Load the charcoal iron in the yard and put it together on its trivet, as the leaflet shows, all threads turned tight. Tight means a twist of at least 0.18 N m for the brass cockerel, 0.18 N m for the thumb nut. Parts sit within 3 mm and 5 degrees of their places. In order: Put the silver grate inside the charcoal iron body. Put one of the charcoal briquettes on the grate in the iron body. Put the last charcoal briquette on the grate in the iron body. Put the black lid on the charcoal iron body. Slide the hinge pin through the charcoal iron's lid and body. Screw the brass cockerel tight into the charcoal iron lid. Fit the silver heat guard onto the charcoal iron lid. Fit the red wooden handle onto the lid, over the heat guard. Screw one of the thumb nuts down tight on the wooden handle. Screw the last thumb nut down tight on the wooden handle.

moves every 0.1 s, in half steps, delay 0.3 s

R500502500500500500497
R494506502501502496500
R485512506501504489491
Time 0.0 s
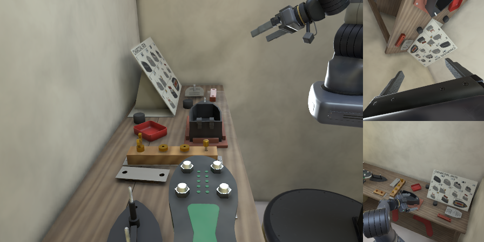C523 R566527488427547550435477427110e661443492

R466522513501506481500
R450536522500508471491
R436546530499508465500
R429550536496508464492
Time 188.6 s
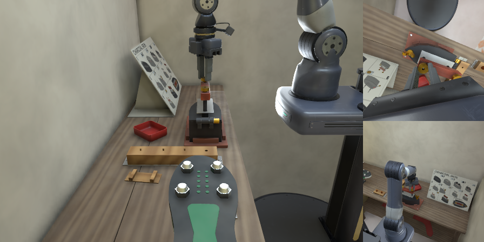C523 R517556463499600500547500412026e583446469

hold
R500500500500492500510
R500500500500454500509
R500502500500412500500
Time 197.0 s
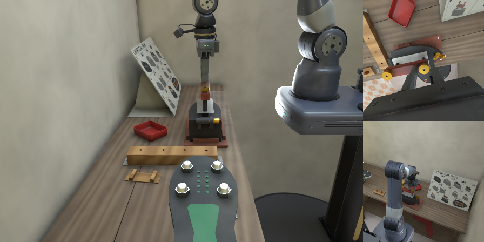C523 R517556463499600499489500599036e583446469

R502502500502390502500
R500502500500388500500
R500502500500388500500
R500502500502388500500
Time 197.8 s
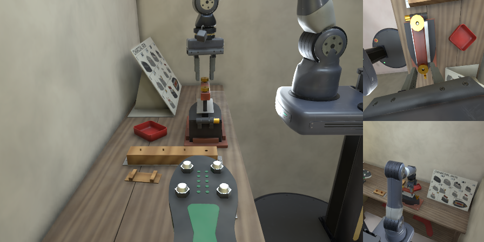C523 R517556463499600500401499489036e583446469

R500502500500390500500
R500502500500398502500
R500502500500436502500
R500500502500478500500
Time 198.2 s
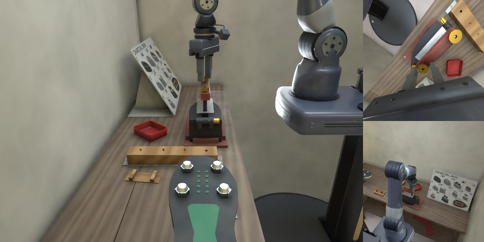C523 R517556463500600499451499413036e583446469

R500502500
R502502500
R502502500500508500465
R500502502500546500500
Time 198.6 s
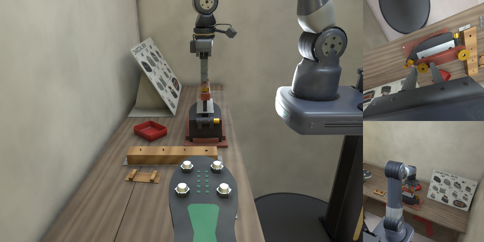C523 R516556463499600499488499401036e583446469

R500502500500588500500
R500502498500608500500
R500502498500612500500
R500502498498612500500
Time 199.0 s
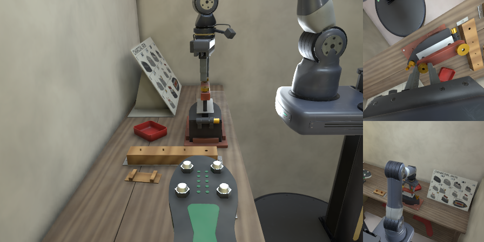C523 R517556463499600499465499406025e583446469

R500502498498612500500
R498502498498612500500
R498502498498610500500
R498502498498612502500
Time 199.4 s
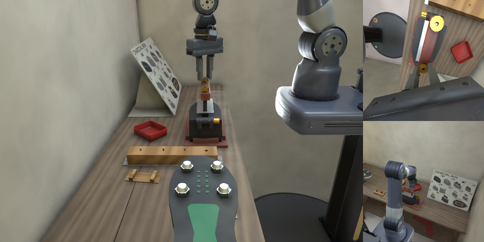C523 R517556464499600500411499454024e583446469

R498502498498612502500
R498502498498614500500
R498502498498612500500
R498502498498612502500
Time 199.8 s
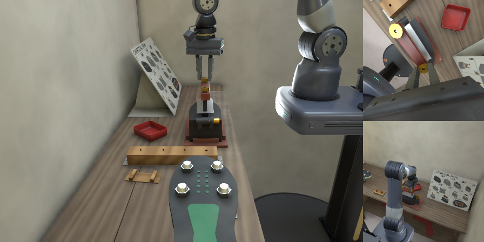C523 R517556464499600500410500544024e583446469

R498502498500612502500
R496502498498612500500
R496502498498610500500
R496502500498614502500
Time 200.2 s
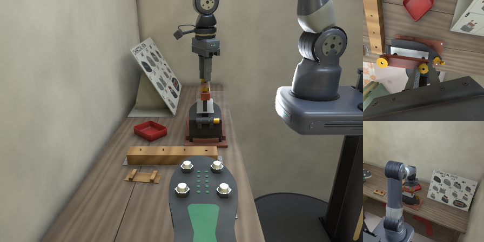C523 R517556463499600500474500597024e583446469

R496502500500612502500
R498502500500612502500
R498502500500610502500
R498502500498610502500
